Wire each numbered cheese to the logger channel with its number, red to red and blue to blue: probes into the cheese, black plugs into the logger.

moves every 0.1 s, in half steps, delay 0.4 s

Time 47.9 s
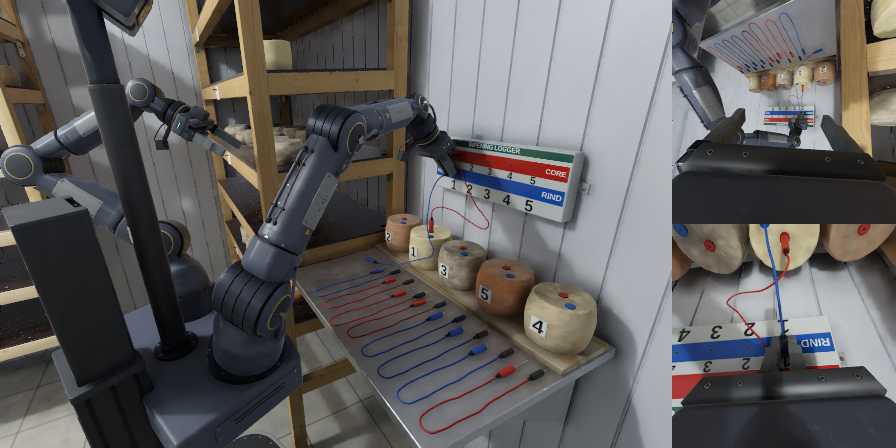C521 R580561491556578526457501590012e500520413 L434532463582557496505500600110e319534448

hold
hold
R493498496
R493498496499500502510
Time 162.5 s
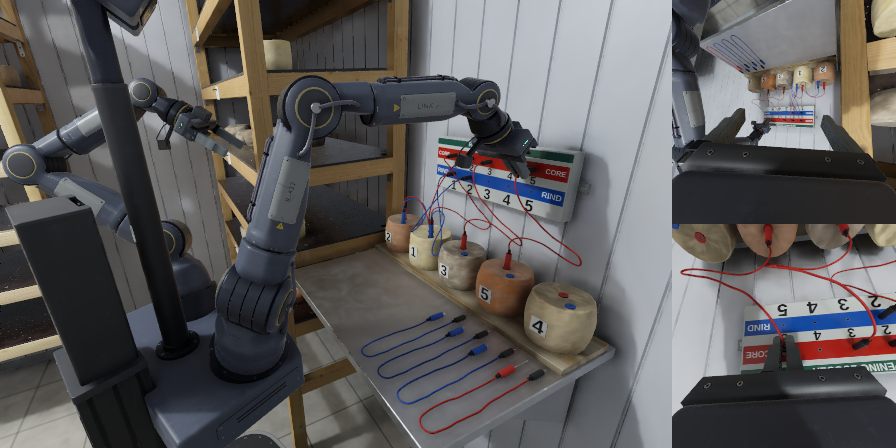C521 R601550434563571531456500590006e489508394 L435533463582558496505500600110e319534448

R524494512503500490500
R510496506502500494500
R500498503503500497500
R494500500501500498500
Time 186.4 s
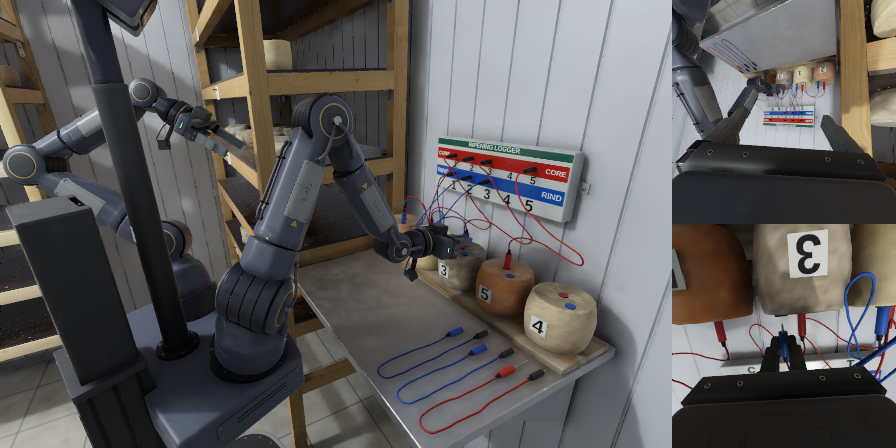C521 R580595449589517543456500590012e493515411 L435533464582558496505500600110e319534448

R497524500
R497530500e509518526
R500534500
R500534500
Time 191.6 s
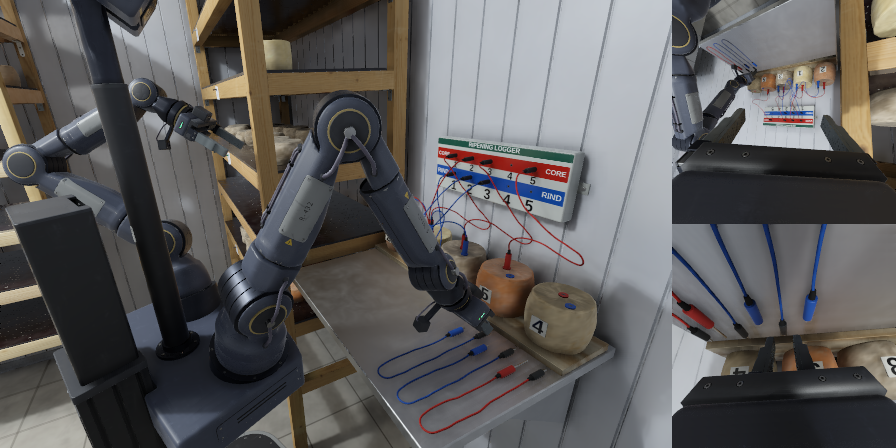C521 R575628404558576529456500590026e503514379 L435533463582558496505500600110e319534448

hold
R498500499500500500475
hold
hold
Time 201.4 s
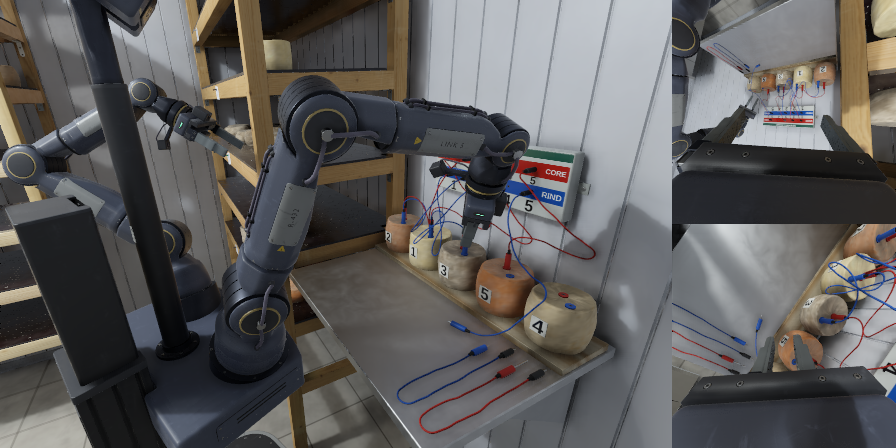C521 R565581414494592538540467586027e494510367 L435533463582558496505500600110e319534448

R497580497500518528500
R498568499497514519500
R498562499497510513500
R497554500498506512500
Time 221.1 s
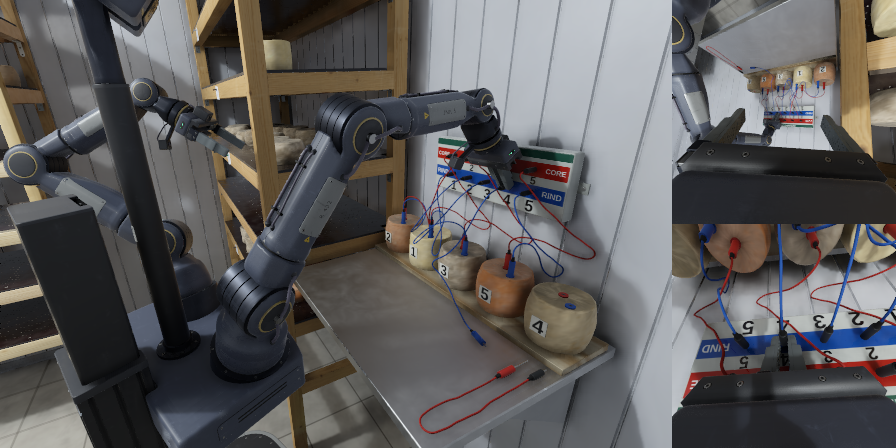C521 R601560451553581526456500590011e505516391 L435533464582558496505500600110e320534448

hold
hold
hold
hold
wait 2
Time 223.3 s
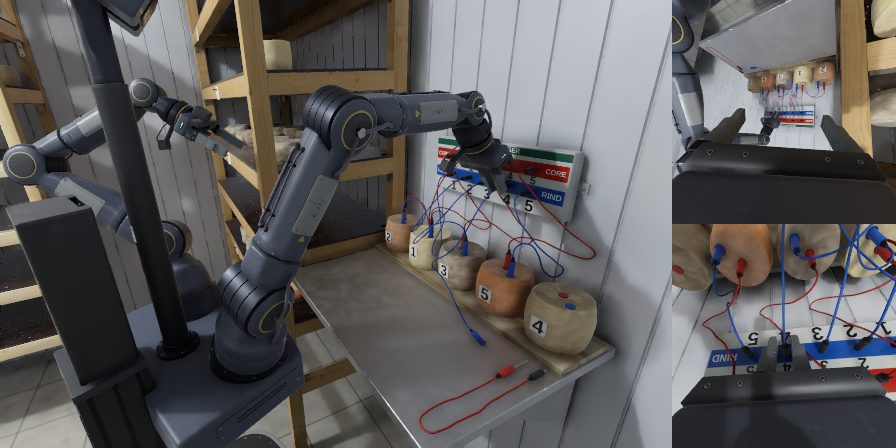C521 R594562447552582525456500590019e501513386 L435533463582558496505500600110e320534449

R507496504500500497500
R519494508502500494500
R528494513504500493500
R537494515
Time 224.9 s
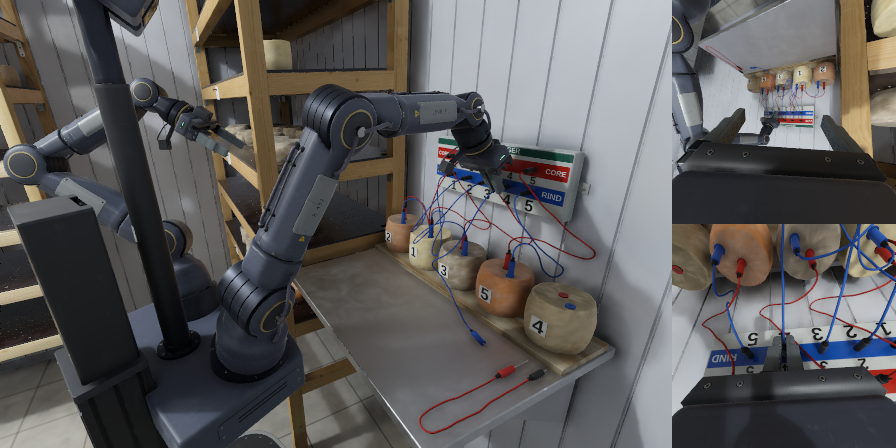C521 R594562448552581525456500590007e501513386 L435533464582558496505500600110e320534449

hold
hold
hold
hold
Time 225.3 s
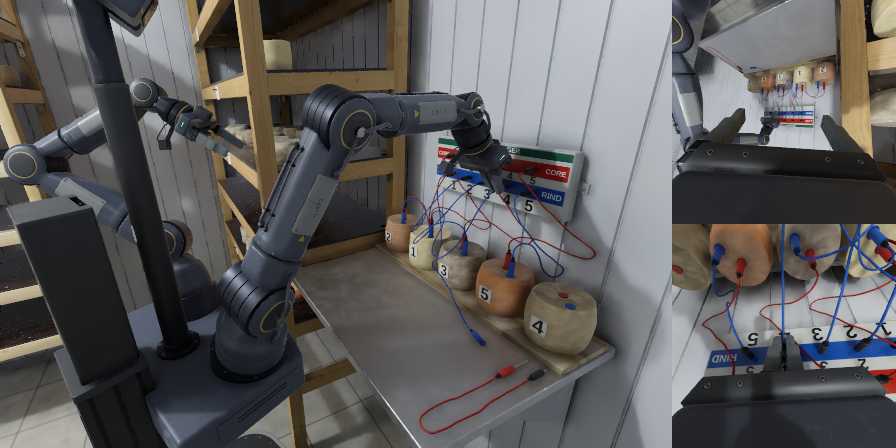C521 R594562448553581525456500590007e500513386 L435533464582558496505500600110e320534448

R493486496
R481472489500498500507
R461464472492492501500
R444468452477482502500
R435486434462470502500
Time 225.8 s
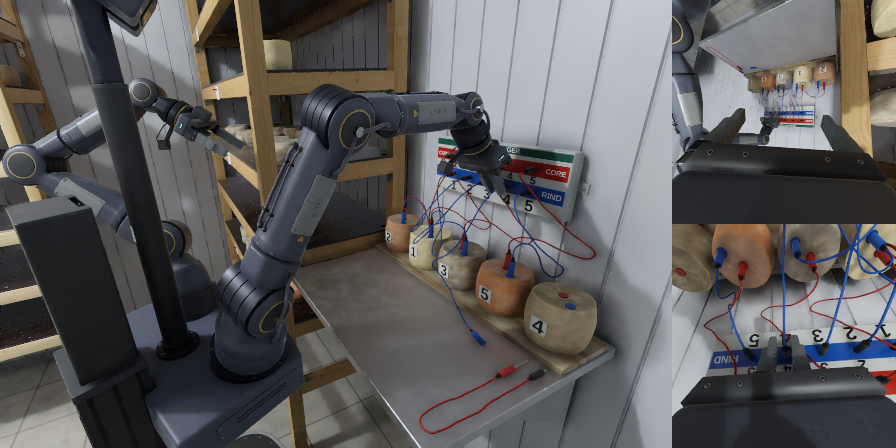C521 R594562447552582525456500590019e500513386 L435533463582558496505500600110e319534448

R433508425451462503500
R432522416444456505500
R436526417444456505500
R444536421444454507500
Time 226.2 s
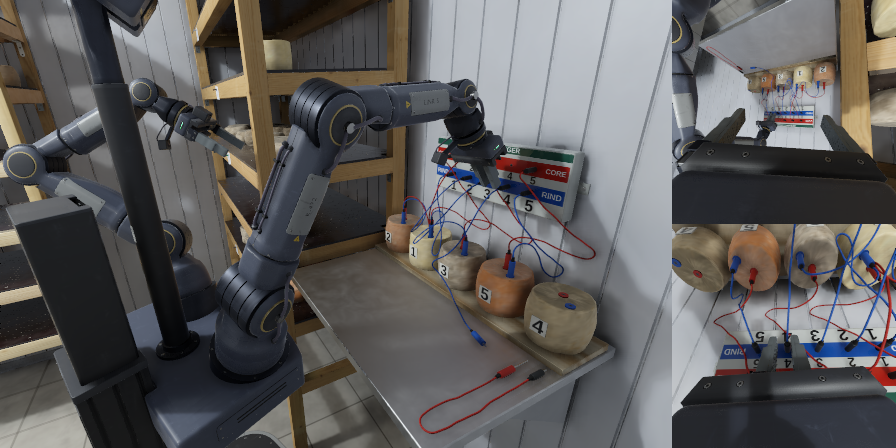C521 R587557442550584522451507587019e495510381 L435533464582558496505500600110e319534448

R454548427446454512500
R474568438447454516500
R490584447450454518500
R506598458452456522500
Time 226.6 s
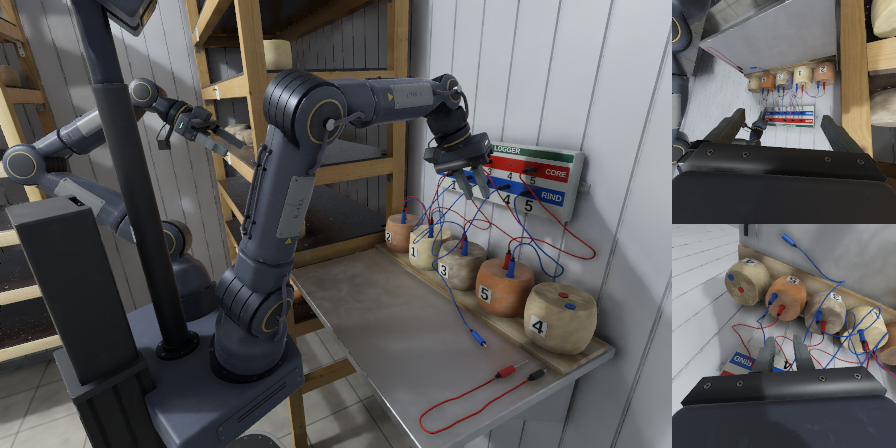C521 R573560426545589504428533561026e488508372 L435533463582558496505500600110e320534449

R514600465457458523500
R516600469458460525500
R514600468459462523500
R515596470462464520500
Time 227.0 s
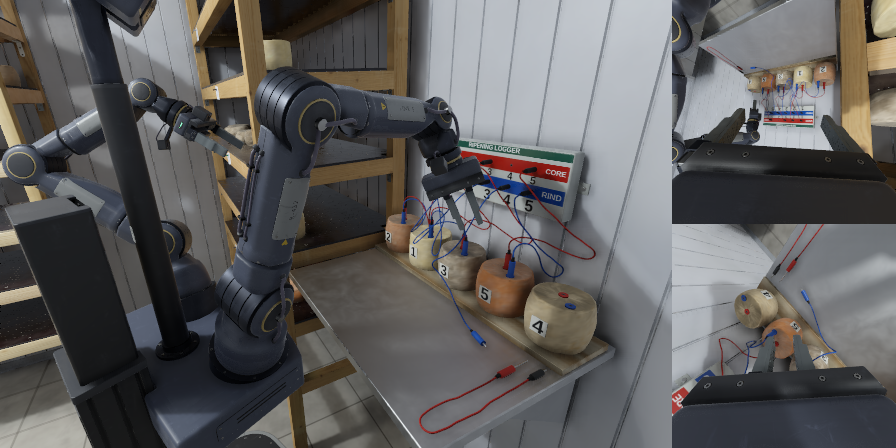C521 R567573412538591484411541519026e488508370 L435533463582558496505500600110e319534448

R514592475468468520500
R510580482473474516500
R506568487481482513500
R502560491488488508500
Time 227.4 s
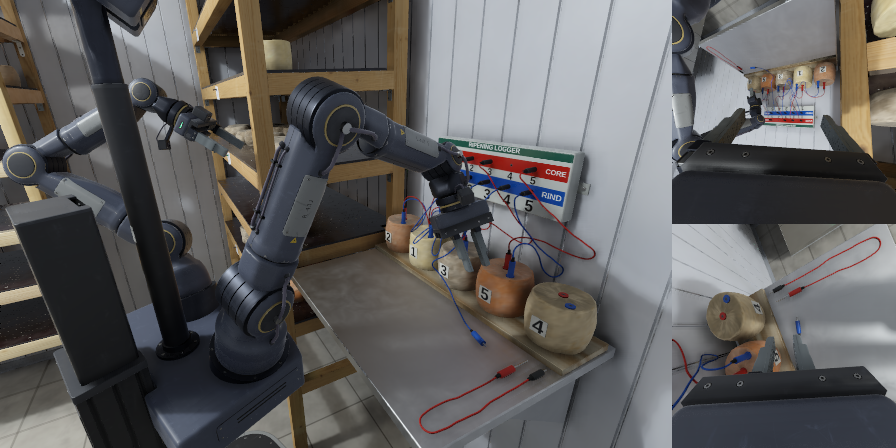C521 R570594405530589465405524481026e497511380 L435533463582558496505500600110e319534448

R500558494491490508500
R500548497493492505500
R498538499495494503500
R498520499
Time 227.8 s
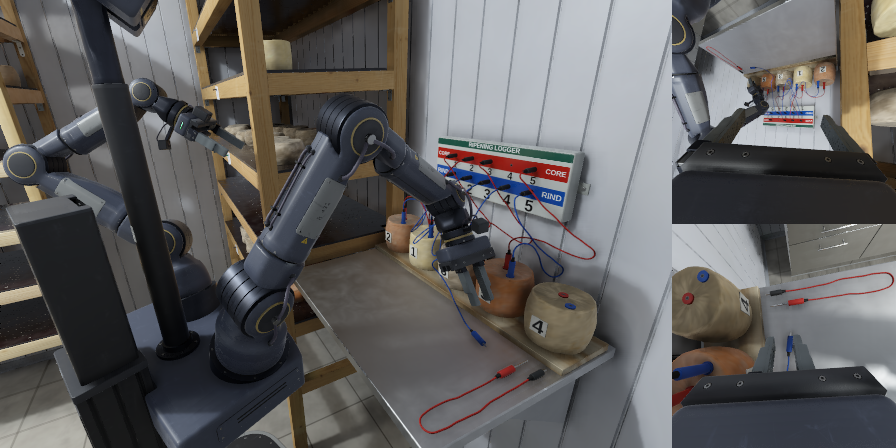C521 R573611402527584453409507460026e506517389 L435533464582558496505500600110e319534448

hold
hold
hold
R497510500
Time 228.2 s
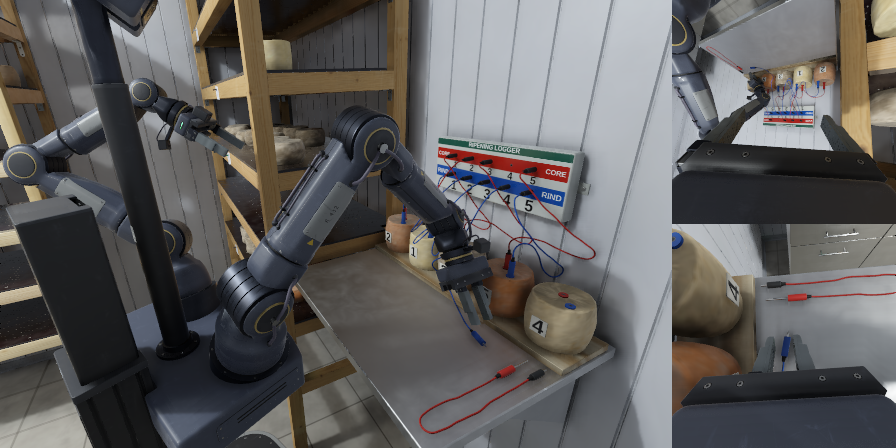C521 R573622401526583450411500455026e511521394 L435533463582558496505500600110e319534448

R497522500
R498532499
R500534497
R498534499
R498528499
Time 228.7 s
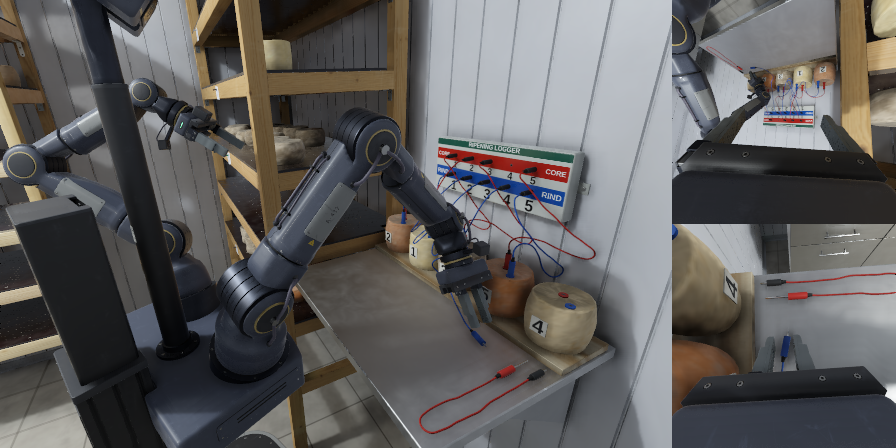C521 R573623401526583450411500454026e512522395 L435533463582558496505500600110e319534448

R498516499
hold
hold
R498500499500500500475
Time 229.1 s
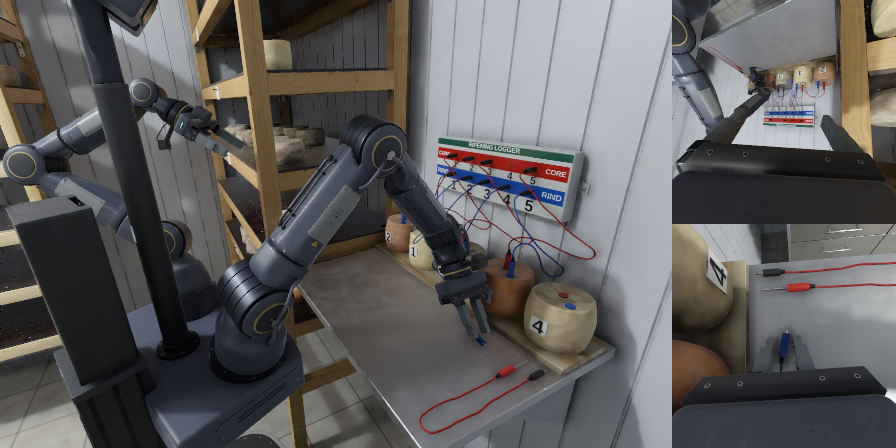C521 R573631401526582450411500454026e515525398 L435533463582558496505500600110e319534448

hold
hold
hold
hold
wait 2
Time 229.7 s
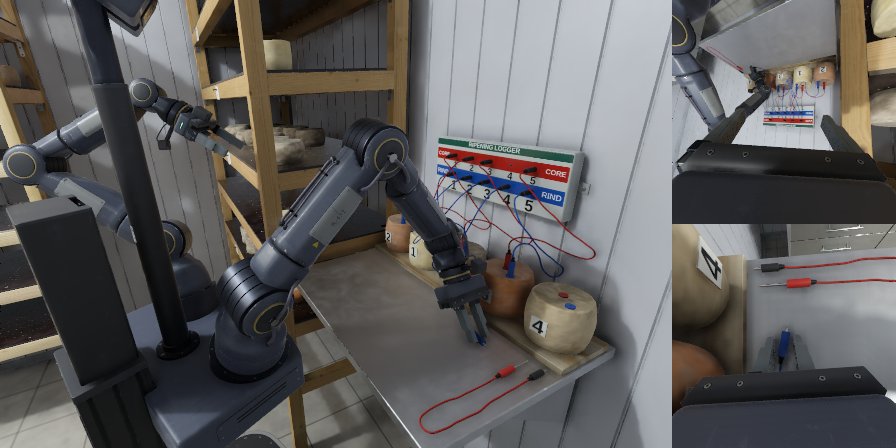C521 R573633401526582449411500454026e516526399 L435533464582558496505500600110e319534448

hold
hold
hold
hold
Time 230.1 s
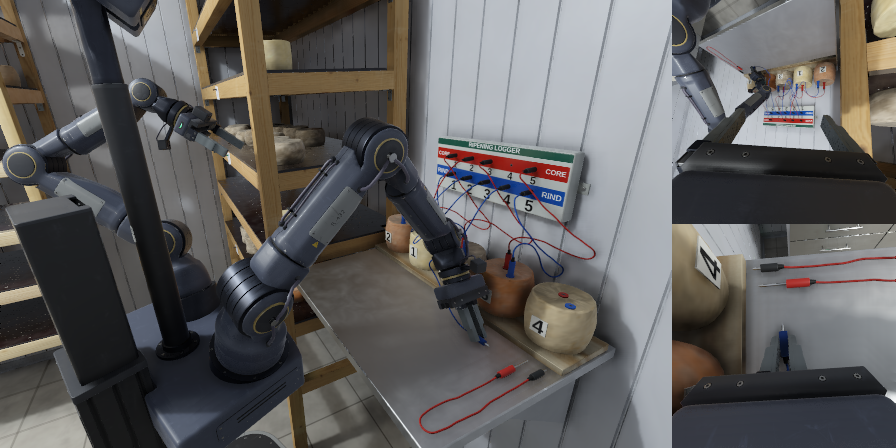C521 R573633401526582449411500454012e516526399 L435533463582558496505500600110e319534448

hold
hold
hold
hold
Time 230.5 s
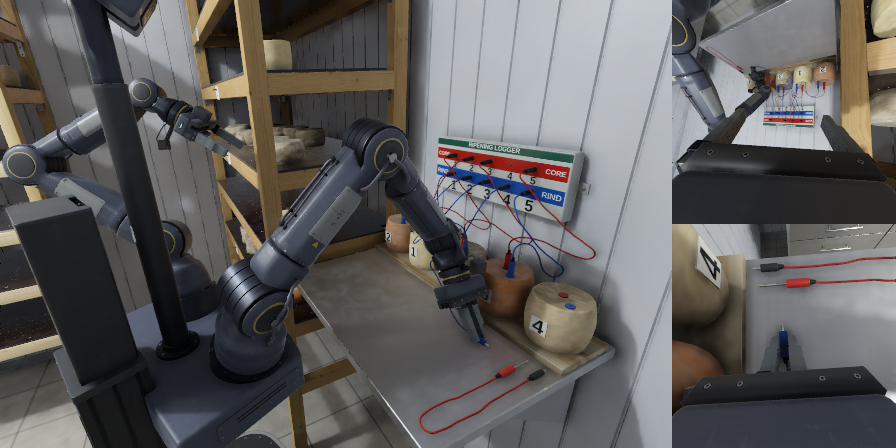C521 R573633401526582449411500454012e516526399 L435533463582558496505500600110e319534448

hold
hold
R501484498
R501464498506500500500
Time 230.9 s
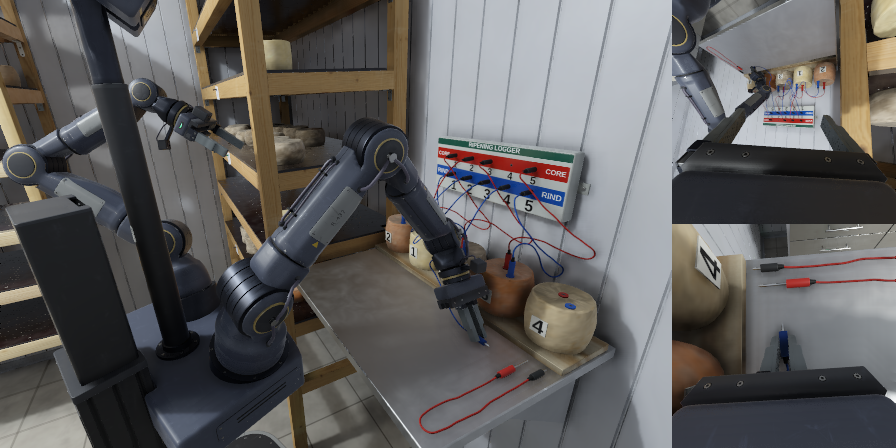C521 R573633401526582449411500454012e516526399 L435533463582558496505500600110e319534448

R500440497515508497500
R498428493528516498500
R499426489545526496500
R502432488559532492500
R503438487565534492500
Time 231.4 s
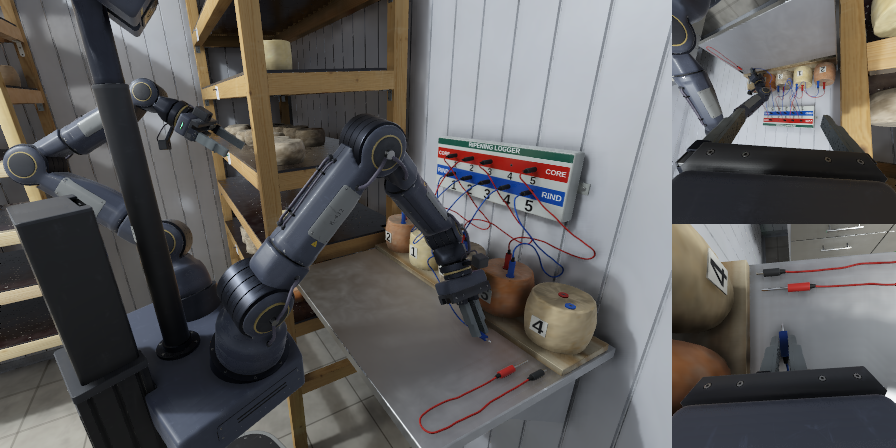C521 R573628401526584452411501455012e514524397 L435533464582558496505500600110e319534448

R503438487567536492500
R508438488565536492500
R513438488563538491500
R527440484561542486500
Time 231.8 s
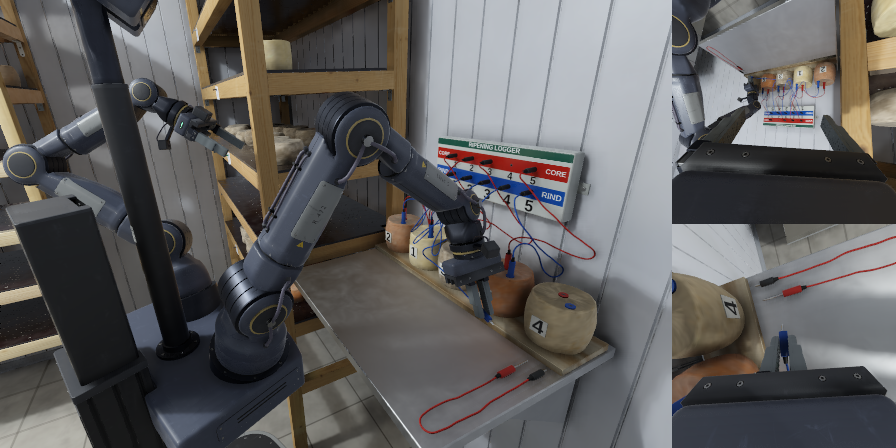C521 R573614399523595478404517476012e505516381 L435533463582558496505500600110e319534449

R538444480557546483500
R552448476551550480500
R560450472549554479500
R567454470548556478500
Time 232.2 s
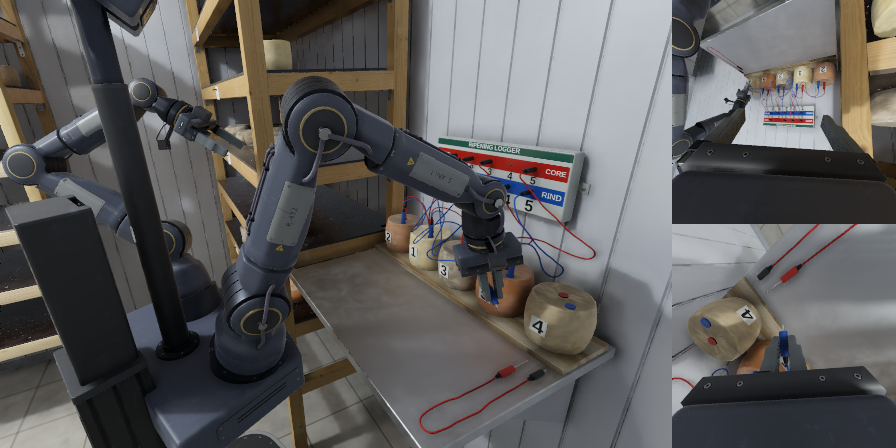C521 R576601396528595515404526512012e494510367 L435533463582558496505500600110e319534449

R569456472547554479500
R579462481550548485500
R586474491552540489500
R572498501541526495500
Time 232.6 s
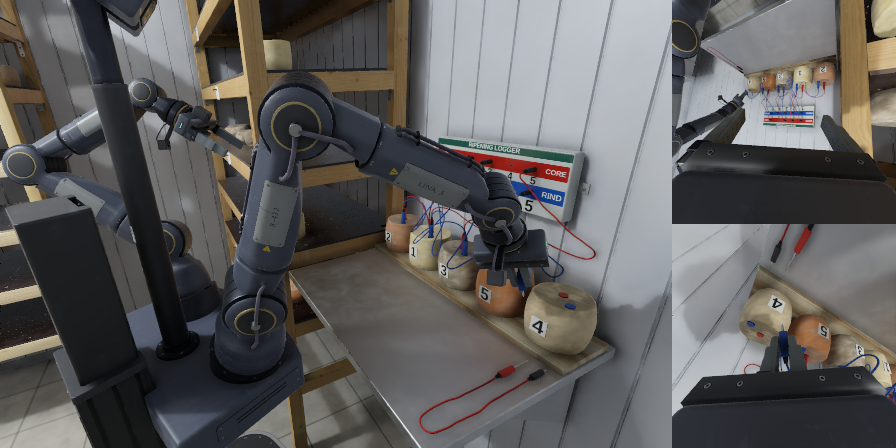C521 R587591391550580533421527555012e488509363 L435533463582558496505500600110e319534448

R553516506530514499500
R528528508516504500500
R512536505
R500534503503500500500
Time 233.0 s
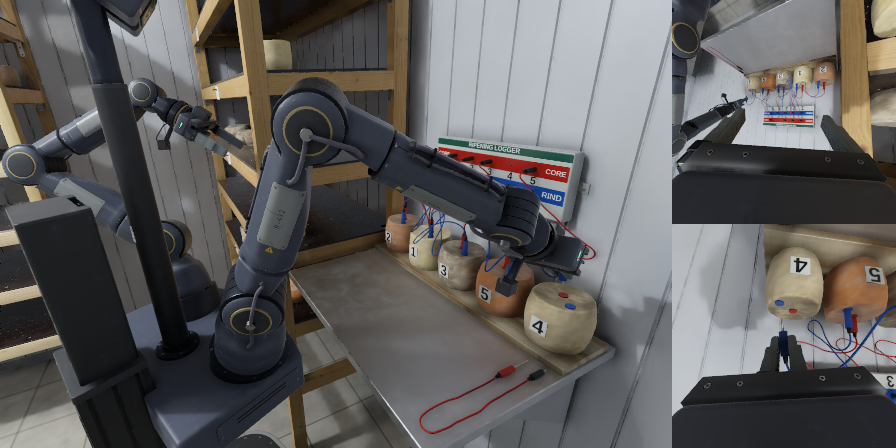C521 R603585387569561538446509584012e492511363 L435533463582558496505500600110e319534448

R497530503
R497518500500500500500
hold
hold
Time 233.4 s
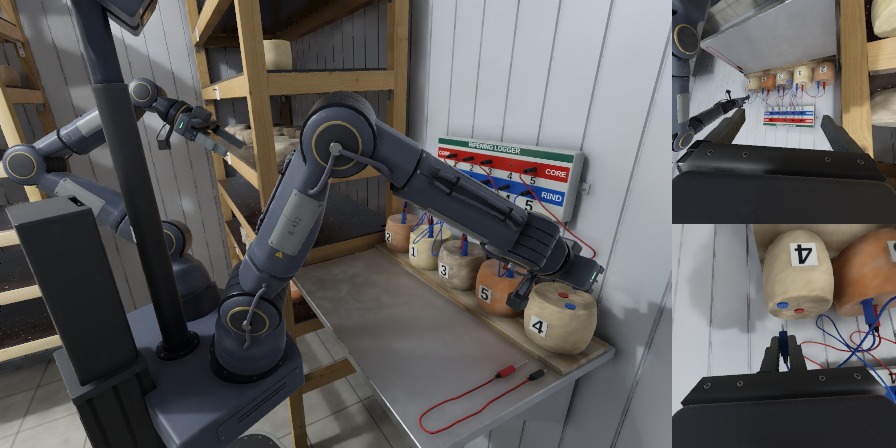C521 R609591388570558542449500586012e501515362 L435533463582558496505500600110e319534448

R497498500
hold
R497500500
R499504502503500500500
R499506502506500500500
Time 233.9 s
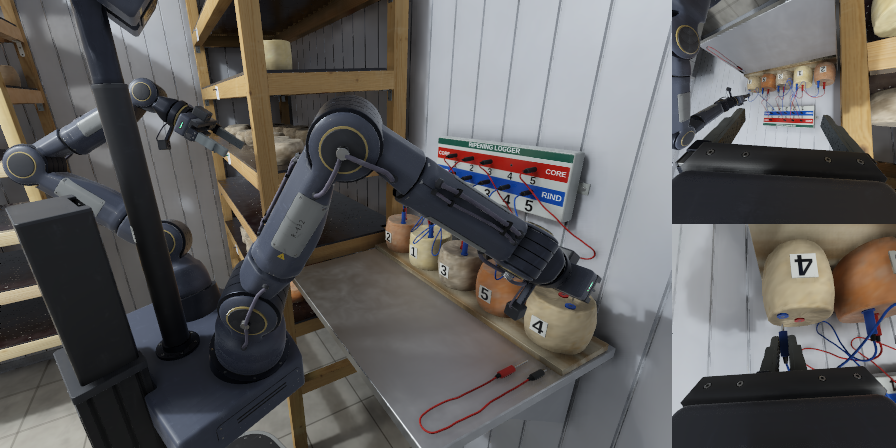C521 R609594388570557542449500586012e503516362 L435533463582558496505500600110e319534448

R498508499
R498510499
R499514502
R499520502
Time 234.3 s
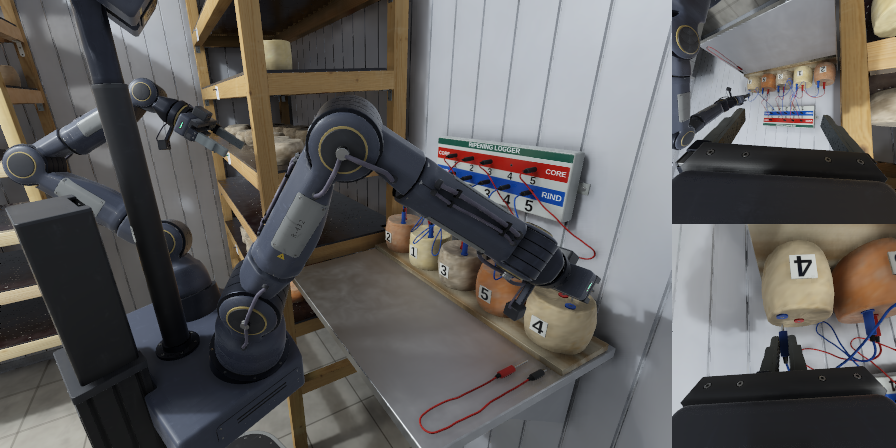C521 R609595388570557542449499586012e503517361 L435533463582558496505500600110e319534448

R497522500
R498526499
R498530499499500502500
R498532499
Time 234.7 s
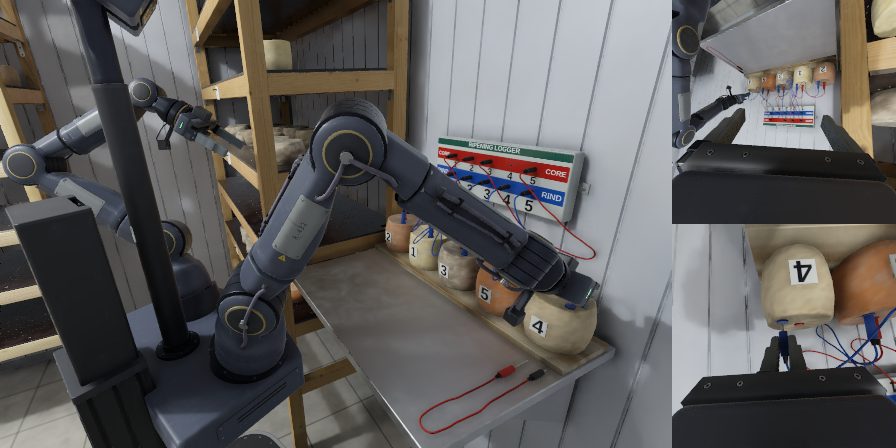C521 R609597388570556544449498586012e504518361 L435533463582558496505500600110e319534448

hold
R498516499
R497502500
R497494500
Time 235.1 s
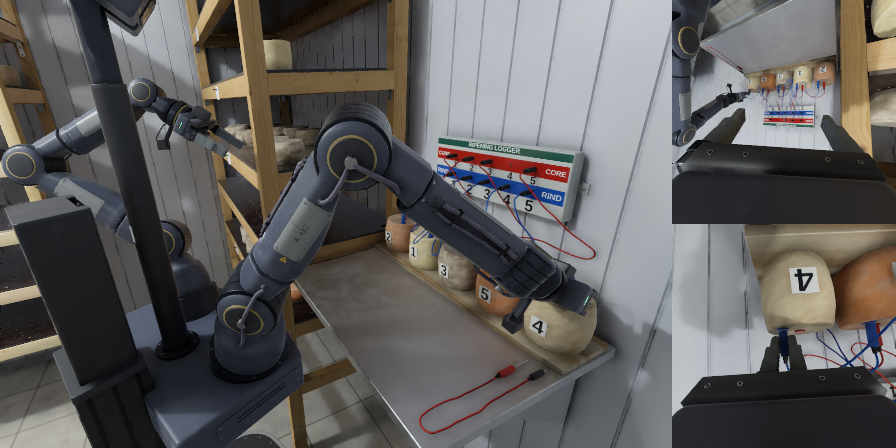C521 R609600388571555544449498586012e506519360 L435533463582557496505500600110e319534448

hold
R497494500
hold
hold
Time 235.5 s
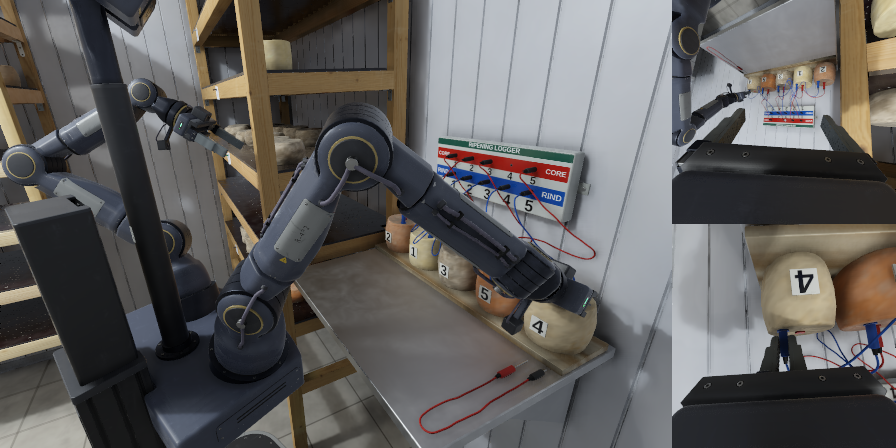C521 R609600388571555544449498586012e506519360 L435533463582558496505500600110e319534448

R497494500500500500510
R497494500500500500507
hold
hold
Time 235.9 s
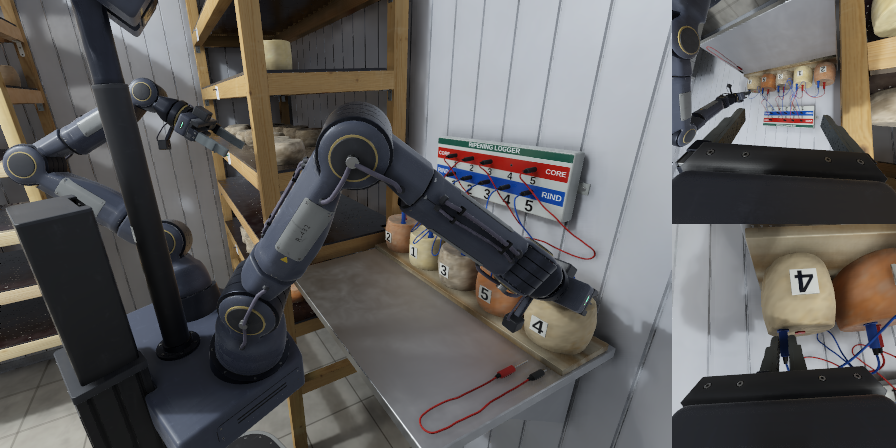C521 R609600388570557543449498586012e506519360 L435533463582558496505500600110e320534448

hold
R498500499
hold
hold
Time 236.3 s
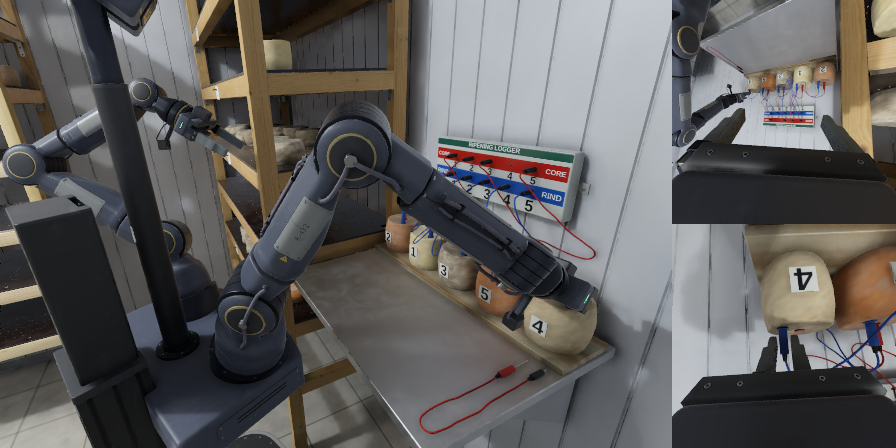C521 R609599389570557543449498586019e505518361 L435533463582558496505500600110e320534449

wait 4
R499500502
hold
hold
hold
R493486496
R482472490
R467448480
R455432475500500500507
R442430466497500503500
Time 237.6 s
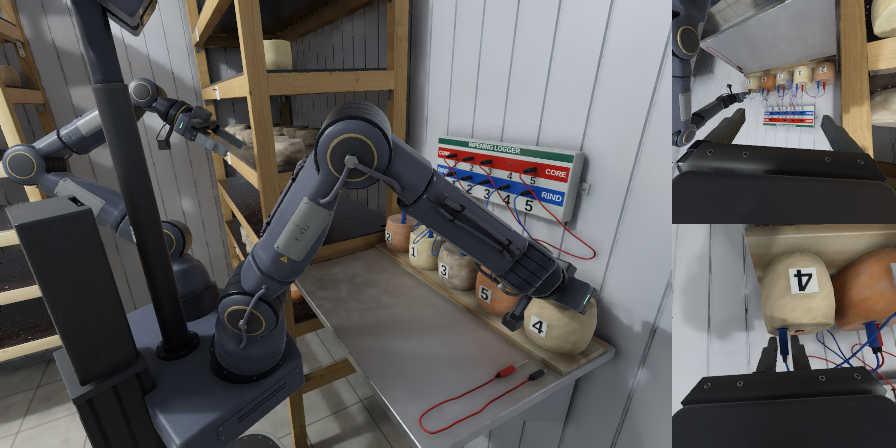C521 R609600389570557543449498586019e505518361 L435533463582558496505500600110e319534448

R433446462495502509500
R434496460490504518500
R442546464485504524500
R468586476485504524500
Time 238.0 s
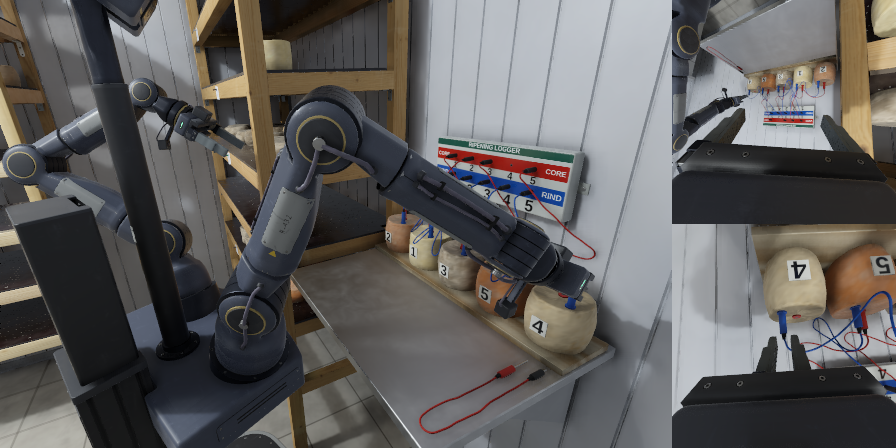C521 R601588384570557543449498586019e497513361 L435533463582558496505500600110e320534449

R490602487486504522500
R504608495489504519500
R507602498489504517500
R504588498491504513500
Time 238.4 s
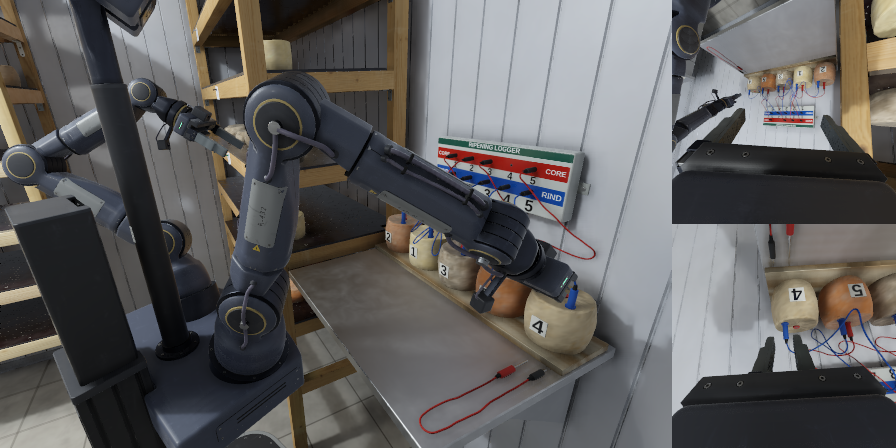C521 R589590376563568536451499587026e486509361 L435533463582558496505500600110e319534448

R503570500492502509500
R500552497495502506500
R500538500
R498520499
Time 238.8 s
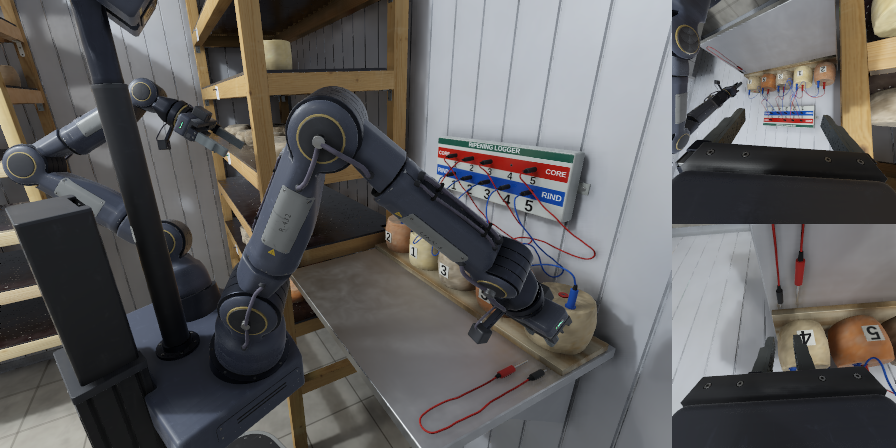C521 R589612375554579529454499589026e497513362 L435533463582558496505500600110e319534448

hold
hold
R499498502
R499500502
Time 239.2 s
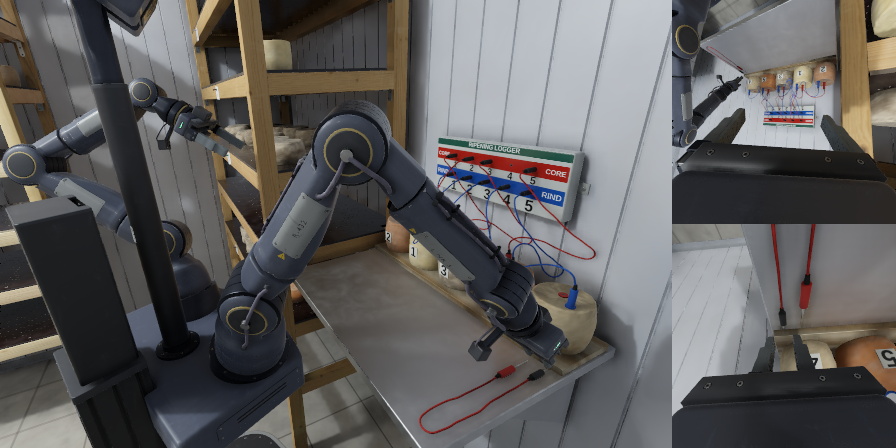C521 R590623375551582526455500589026e505518362 L435533463582558496505500600110e319534448

R500510500
R498522499
R498532499500502500500
R497534500
R497532500501502498500
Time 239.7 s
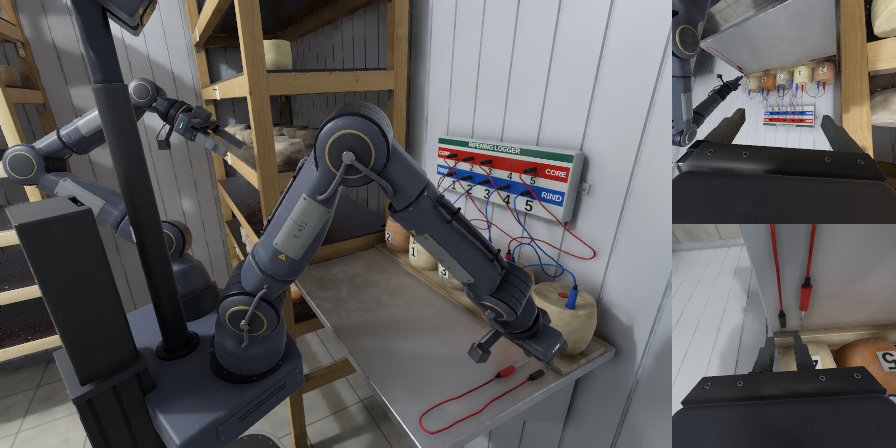C521 R590623375551582526455500589026e506518362 L435533463582558496505500600110e319534448

R498528499
R498516499
hold
hold
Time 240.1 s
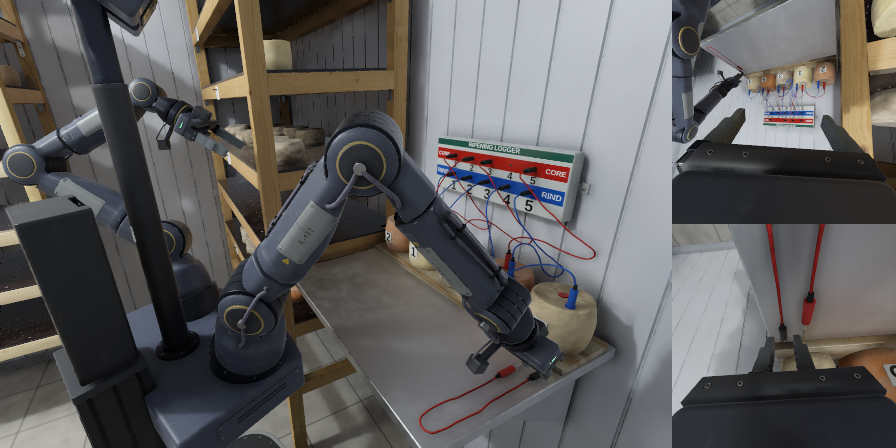C521 R590630375552582525456500590026e509521360 L435533463582558496505500600110e319534448

R497500500500500500474
hold
hold
hold
hold
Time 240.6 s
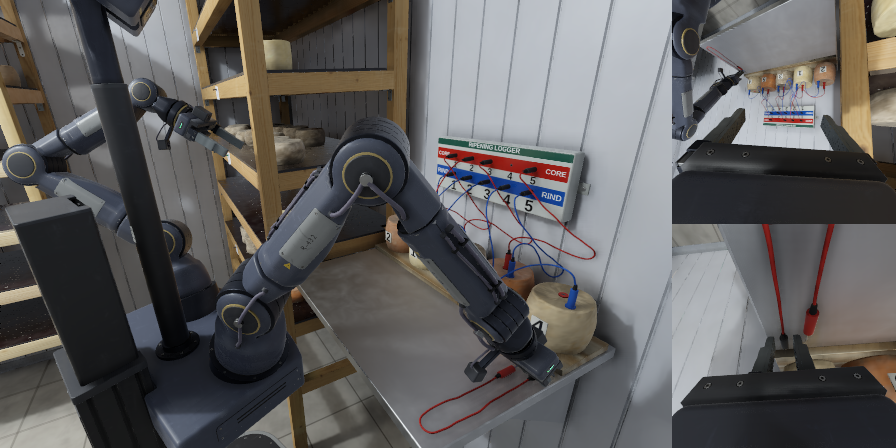C521 R590633375552581526456500590026e511523357 L435533463582558496505500600110e319534448

hold
hold
hold
hold
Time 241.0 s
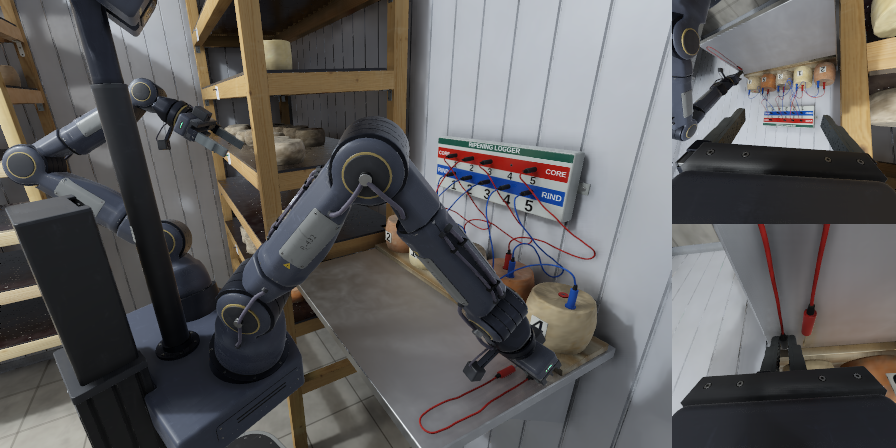C521 R589633375552581526456500590011e510523357 L435533463582558496505500600110e319534448

R498484499
R493464499499500502500
R482432511500498506500
R472410526502496510500
R465400544501494514500
